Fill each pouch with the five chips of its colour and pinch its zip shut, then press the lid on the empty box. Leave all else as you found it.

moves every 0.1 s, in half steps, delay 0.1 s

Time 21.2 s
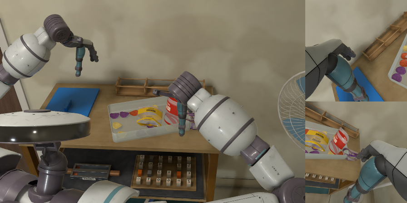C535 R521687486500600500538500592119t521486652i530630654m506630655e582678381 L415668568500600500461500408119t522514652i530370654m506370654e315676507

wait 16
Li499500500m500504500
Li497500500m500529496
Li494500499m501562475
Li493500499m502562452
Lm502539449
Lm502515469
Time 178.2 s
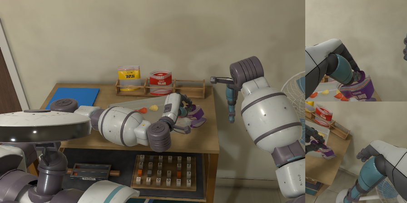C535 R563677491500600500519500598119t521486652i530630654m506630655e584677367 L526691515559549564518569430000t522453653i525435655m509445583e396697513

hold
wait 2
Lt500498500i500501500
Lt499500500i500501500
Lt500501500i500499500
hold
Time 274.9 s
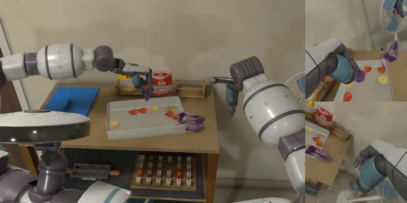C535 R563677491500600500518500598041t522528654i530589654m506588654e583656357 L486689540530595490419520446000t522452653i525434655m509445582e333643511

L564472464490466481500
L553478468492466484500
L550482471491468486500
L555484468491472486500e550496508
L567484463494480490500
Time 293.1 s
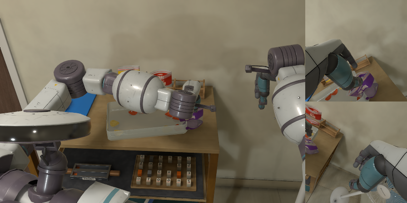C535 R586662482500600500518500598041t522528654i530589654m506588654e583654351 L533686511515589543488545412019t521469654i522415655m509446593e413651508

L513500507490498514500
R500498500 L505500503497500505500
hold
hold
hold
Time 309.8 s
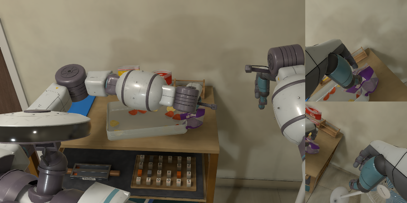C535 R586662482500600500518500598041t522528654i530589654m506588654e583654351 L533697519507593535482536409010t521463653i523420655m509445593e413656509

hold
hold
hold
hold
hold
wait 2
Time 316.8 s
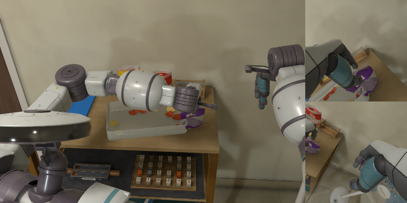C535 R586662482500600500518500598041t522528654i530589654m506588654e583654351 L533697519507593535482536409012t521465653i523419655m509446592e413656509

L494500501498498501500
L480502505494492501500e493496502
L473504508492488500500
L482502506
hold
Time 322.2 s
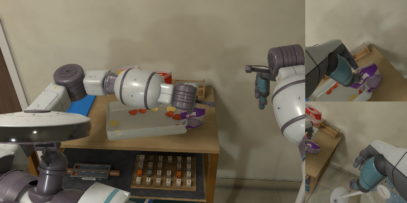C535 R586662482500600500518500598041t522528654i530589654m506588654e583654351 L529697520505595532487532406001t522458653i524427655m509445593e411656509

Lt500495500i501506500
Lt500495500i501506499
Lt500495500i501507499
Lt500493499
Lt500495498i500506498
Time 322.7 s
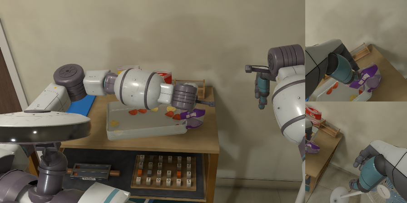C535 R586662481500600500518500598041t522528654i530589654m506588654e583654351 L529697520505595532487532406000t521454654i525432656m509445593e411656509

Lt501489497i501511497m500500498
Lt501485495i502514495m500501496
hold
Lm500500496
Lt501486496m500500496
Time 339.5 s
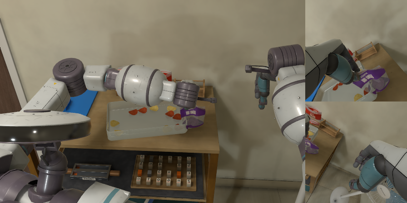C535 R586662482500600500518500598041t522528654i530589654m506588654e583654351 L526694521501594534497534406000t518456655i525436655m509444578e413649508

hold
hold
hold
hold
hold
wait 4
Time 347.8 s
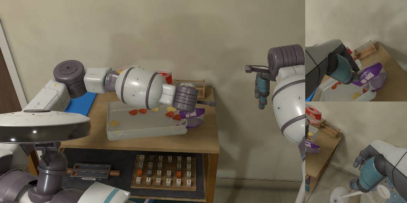C535 R586662481500600500518500598041t522528654i530589654m506588654e583654351 L525697521501594534497534406000t517456654i525436655m509444578e413651508

hold
hold
hold
hold
hold
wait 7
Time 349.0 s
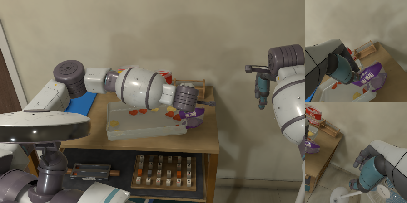C535 R586662481500600500518500598041t522528654i530589654m506588654e583654351 L525697521501594534497534406000t517456654i525436655m509444578e413651508

Rt500503500i500499500m500499500
Rt500506500i500495500m500495500 Lt505490497i501505498m500501503
Lt504501499i498488502m500502509
Ri500495500m500496500 Lt504508499i498483500m500501509
Rt500503499i500499500m500499500 Lt504509499i497479501m500500508
Rt500508498i499496499m500498499 Li498484499m499500507
Rt499500500i500499500m500499500 Li499495499m500500503
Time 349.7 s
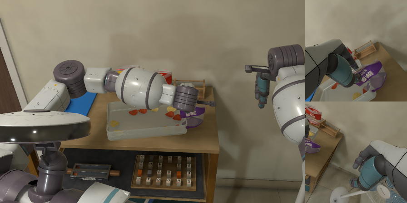C535 R586662481500600500518500598029t522534653i530583655m506583654e583654351 L525697521501594534497534406007t521462653i523423656m509446588e413651508

Lt500501500i500501499m500500502
Rt500496501 Lm500500501
hold
Li500501500
hold
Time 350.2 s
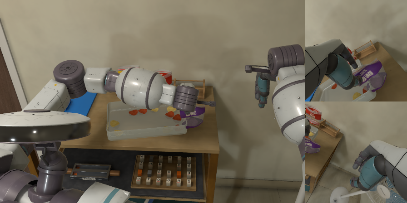C535 R586662481500600500518500598028t521534653i530582654m506582654e583654351 L525697521501594534497534406014t522466653i523418655m509446593e413651508

L500496498
L500474490
L498450483e501450488
L490440483498502500500e489428487
L480446491496506501500e470444497
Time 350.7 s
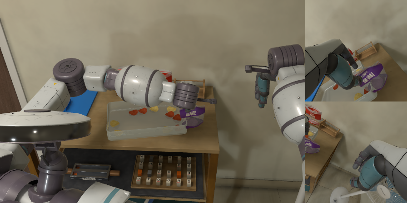C535 R586663482500600500518500598028t521534653i530582654m506582654e583654351 L525692519501594534497534406013t522466653i523419655m509446593e413646507

L462468513489518503500e434478519
L446496534482528506500e405506535
L437506546478532505500e390516537
R492502506 L435510546478532505500e389528535
R468508521502500499500 L436514544480534505500e395550532
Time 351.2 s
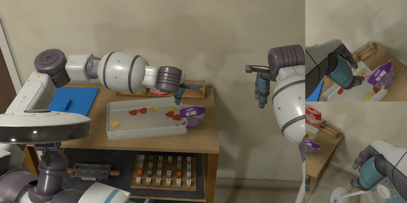C535 R586662482500600500518500598028t521534653i530582654m506582654e583654351 L515686523503597523479523405013t522466653i523419655m509446593e394641512

R441516541504498499500 L441522541480534505500e401550525
R420524557506496499500 L445544540482528506500
R413524563509496498500 L455560534485520503500
R411526563509498498500e498488541 L468578523489514502500
R411526561508498500500 L480586516494508501500
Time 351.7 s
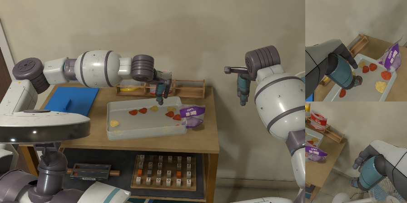C535 R570667493501600505516495599028t522534653i530582654m506582654e583653358 L499695532502600507453507412013t522466653i523419655m509446593e370653518

R412524559508496500500 L486590509498506501500e478544505
R414528559508496500500 L487590509498506501500e481542504
R418530556508496500500 L490588508496506501500e481548504
R424536551506498499500 L487584509e485548503
R436542544504500499500 L490564506498502500500e487532501
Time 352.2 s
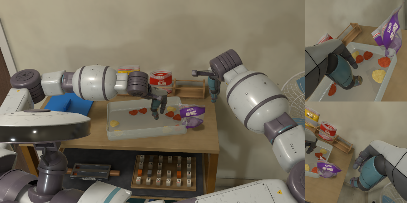C535 R546674509502599512514488598028t522534653i530582654m506582654e582651372 L495718535501600502447502415013t522466653i523419655m509446593e364666519

R445542538 L498536501
R456542530 L500522498
R463538524 L502518499
R478526515 L502510500
hold
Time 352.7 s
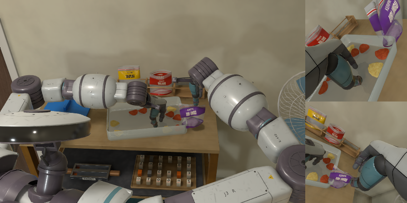C535 R531686519502599513514486598028t522534653i530582654m506582654e580652384 L494728536501600501446502416013t521466653i523419655m509446593e363671519

L500510500
hold
hold
hold
hold
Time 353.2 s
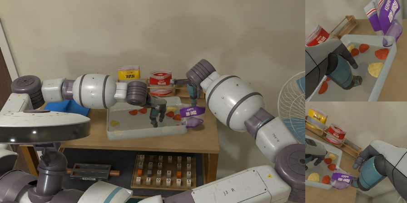C535 R531686520502599514514486598028t522534653i530582654m506582654e580652384 L494729536501600501446502416013t521465653i523419655m509446593e362671519

R501502502
hold
hold
hold
hold
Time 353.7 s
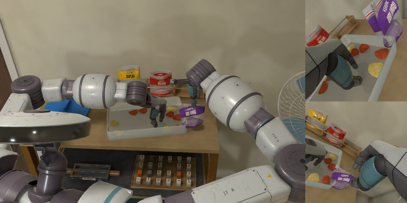C535 R531686520502599514514486598028t522534653i530582654m506582654e580652384 L494729536501600501446502416013t521465653i523419655m509446593e362671519

Lt501499501
hold
hold
Lt501500500
hold
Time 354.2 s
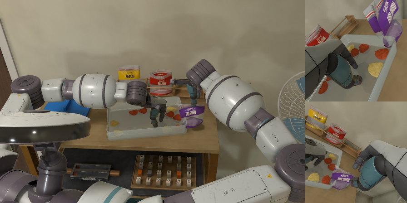C535 R531686520502599514514486598028t522534653i530582654m506582654e580652384 L494728536501600501446501416012t521465654i523419655m509446593e362671519

hold
L500510502502500500500t501501500
hold
R500502502500498500500
R486508507500494500500 L502510500
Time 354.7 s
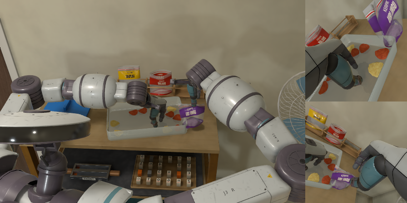C535 R531686520502599514513486598028t522534653i530582654m506582654e580652384 L494728536501600501446501416013t522465653i523419655m509446593e363671519

R472518514500488500500
R476528515500488500500
R489536512e501508506
R498538508e502508500
R499538506e502512500
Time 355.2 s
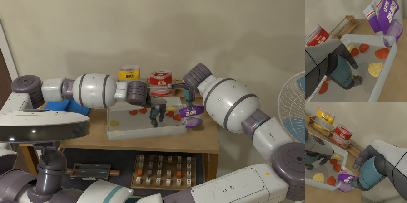C535 R526692522501599514506486599028t522534653i530582654m506582654e579654387 L494728536501600501446501416013t522466653i523419655m509446593e363671519

R501528502e502512499
R501508504e500502502
hold
R500502500
hold
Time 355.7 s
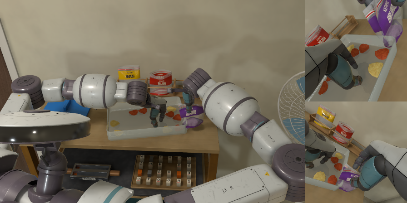C535 R526697523501599514507486599028t522534653i530582654m506582654e579655388 L494728536501600501446501416013t521465653i523419655m509446593e363671519

Lt500500501
hold
hold
hold
Lt500500499
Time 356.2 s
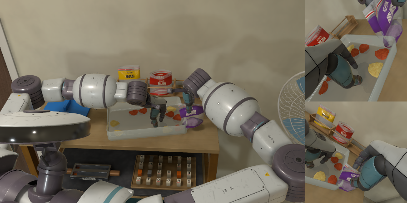C535 R526697523501599514507486599028t522534653i530582654m506582654e580655387 L494728536501600501446501416012t521465654i523419655m509446593e363671519

hold
hold
hold
hold
hold
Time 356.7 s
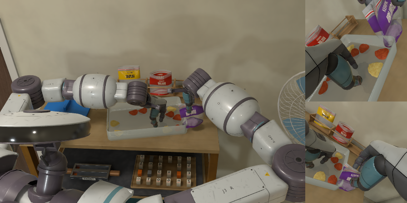C535 R526697523501599514507486599028t522534653i530582654m506582654e580655387 L494729536501600501446502416013t521465653i523419655m509446593e363671519

hold
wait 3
Rt500501500 Lt501500501
Rt500505500i500497500m500497500
Rt500506500i500495500m500495500
Rt500505500
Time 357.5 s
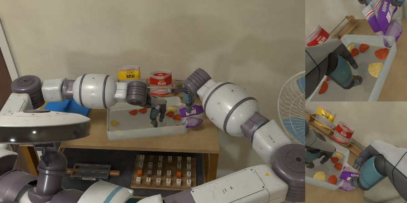C535 R526697523501599514507486599024t522536653i530580655m506581654e580655387 L494728536501600501446502416013t521465653i523419655m509446593e363671519

Rt500505500i500495500m500495500
Rt500505500i500495500m500495500
Rt500505500i500495500m500495500
Rt500505500i500495500m500495500
Rt500505500i500495500m500495500
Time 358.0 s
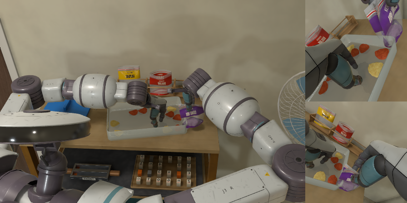C535 R526697523501599514507486599008t522544653i530573655m506573654e580655387 L494728536501600501446501416013t521465654i523419655m509446593e363671519

Rt499505500i500495500m500495500 Lt500501500
Rt499505500i500494500m500495500
Rt500505500i500494500m500495500
Rt500507499i500493499m500495500
Rt500504499i499494499m500494500
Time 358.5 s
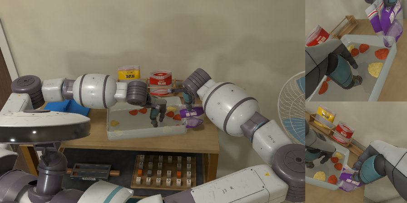C535 R526697523501599514507486599000t521548655i530568656m506566655e580655387 L494728536501600501446501416013t521465653i523419655m509446593e363671519

Rt501508498i499493498m500498499
Rt501513496i499490497m500497498
Rt502517495i499489496m501497497
hold
hold
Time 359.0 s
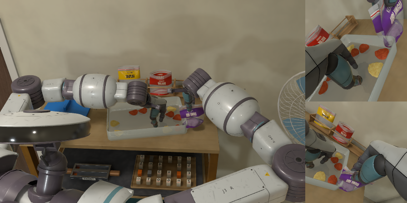C535 R526697523501599514507486599000t521547655i530567656m506564655e580655387 L494728536501600501446502416013t521465653i523419655m509446593e363671519

hold
hold
hold
hold
hold
hold
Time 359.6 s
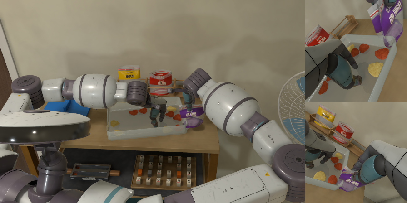C535 R526697523501599514507486599000t520548655i530567656m506565655e580655387 L494728536501600501446502416013t521465653i523419655m509446593e363671519

R501496502
R501490502
R502486500
R500486500
R501486502m500495498
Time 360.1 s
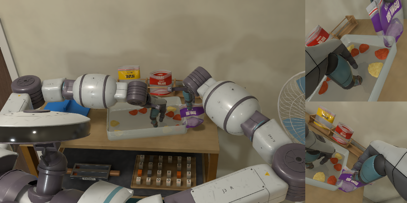C535 R526695523501599514507486599000t520548654i530567656m506565655e579655387 L494728536501600501446501416013t521465653i523419655m509446593e363671519

R501486502
R502486500 Lt501501500
R500486500
hold
hold
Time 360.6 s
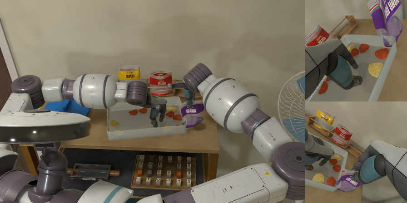C535 R526691523501599514507486599000t520548655i530567656m506565655e579654388 L494728536501600501446501416013t521466653i523419655m509446593e363671519

hold
hold
hold
hold
hold
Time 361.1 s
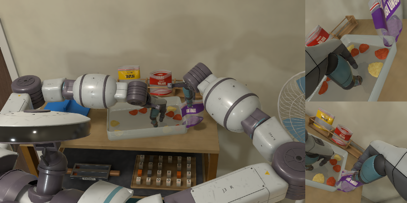C535 R526691523501599514507486599000t520548655i530567656m506564655e579654388 L494729536501600501446502416013t522465653i523419655m509446593e363671519

hold
hold
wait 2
Lt500500501
hold
hold
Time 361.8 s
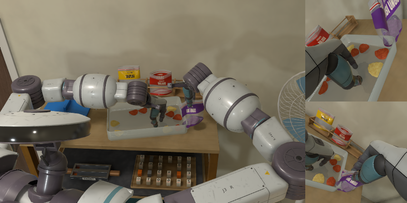C535 R526691523501599514507486599000t520548655i530567656m506564655e579654388 L494728536501600501446502416012t521465653i523419655m509446593e363671519

Lt500501500
hold
Lt500502500
hold
hold
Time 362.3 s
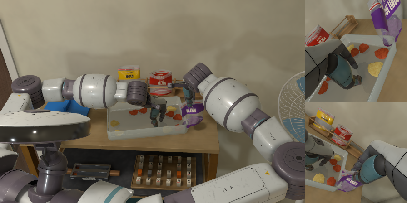C535 R526691523501599514507486599000t520548655i530567656m506564655e579654388 L494728536501600501446501416012t522465653i523419655m509446593e363671519

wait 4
Lt500503500
hold
Lt500503501
hold
Lt500499500i500502500
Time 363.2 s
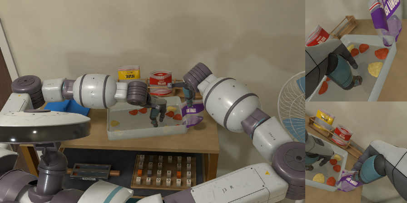C535 R526691523501599514507486599000t520548655i530567656m506564655e579654388 L494729536501600501446502416013t521465653i523419655m509446593e363671519

Lt500495499i501506499m500500497
Lt500501500i500499500m500499500
Lm500500501
hold
Lt499504502i499497501
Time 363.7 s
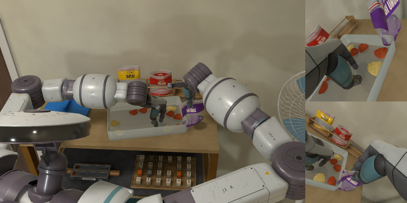C535 R526691523501599514507486599000t520548655i530567656m506564655e579654388 L494729536501600501446502416010t522463652i523421654m509445592e363671519

Li499497501
Lt500505502
hold
Lt500506501
hold
Lt499507500i500500499
Li500501499
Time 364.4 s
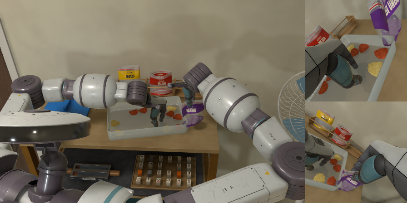C535 R526691523501599514507486599000t520548655i530567656m506564655e579654388 L494728536501600501446502416012t522464653i523418655m509446593e363671519

hold
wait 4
Lt499505501
hold
Lt499505502
hold
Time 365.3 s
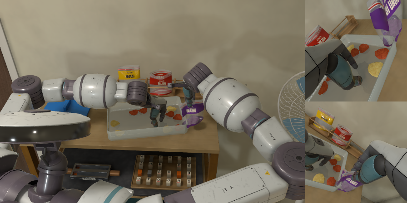C535 R526691523501599514507486599000t520547655i530567656m506564655e579654388 L494728536501600501446502416013t521465653i523419654m509446593e363671519

hold
hold
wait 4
Lt499505500
hold
hold
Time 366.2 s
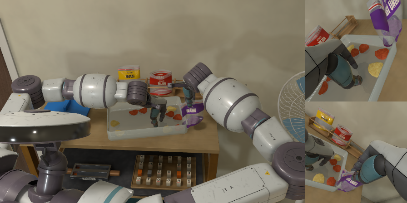C535 R526691523501599514507486599000t520548655i530567656m506564655e579654388 L494728536501600501446502416013t521465653i523419654m509446593e363671519

hold
hold
R500496500
hold
Lt499505501
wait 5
Lt499504501
hold
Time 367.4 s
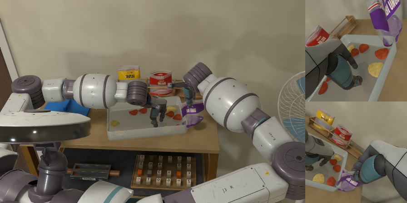C535 R526691523501599514507486599000t520548655i530567656m506564655e579654388 L494728536501600501446502416013t521466653i523419654m509446593e363671519

hold
Lt499504502
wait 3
Lt499505500
hold
R504502501500500502500
R513512499
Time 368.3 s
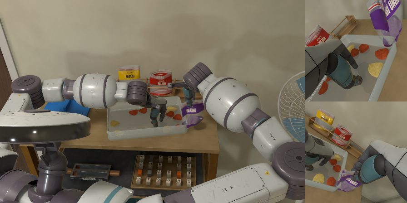C535 R526691523501599514507486599000t520548655i530567656m506564655e579654388 L494728536501600501446502416013t521465653i523419654m509446593e363671519

R523516499500500508500
R532514497500500516500
R537512499501500521500
R539514499501500521500
R539516499502500519500e509514473
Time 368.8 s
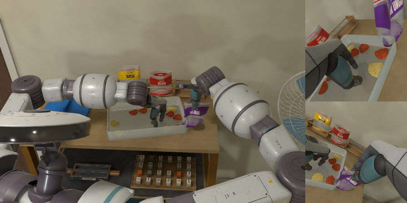C535 R533694522489598514508487599000t520548655i530567656m506564655e581658383 L494728536501600501446502416013t521465653i523419654m509446593e363671519

R537516499502500519500 L498510500
R535514498502500519500
R532512497502500517500
R527506498502500511500
R516498500
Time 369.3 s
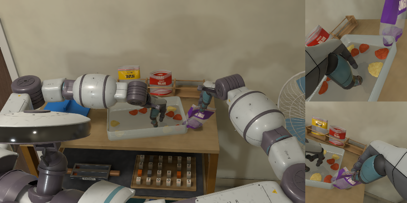C535 R542698522472595516510487599000t520548655i530567656m506564655e583663376 L494728536501600501446502416013t522466653i523419654m509446593e363672519

R508494502
hold
Lt498504500
hold
hold
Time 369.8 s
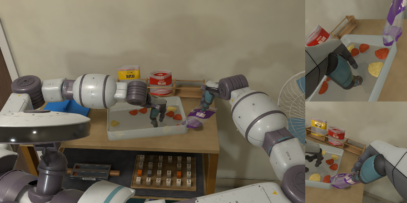C535 R542697522472595516510487599000t520548655i530567656m506564655e583663376 L494728536501600501446502416013t522466653i523419654m509446593e363672519

Lt498503501
hold
hold
hold
hold
hold
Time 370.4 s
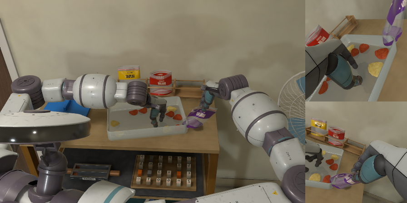C535 R543697522472595516510487599000t520548655i530567656m506564655e583663376 L494728536501600501446502416013t522466653i523419654m509446593e363672519

hold
hold
Lt497503501
hold
hold
Lt497503500
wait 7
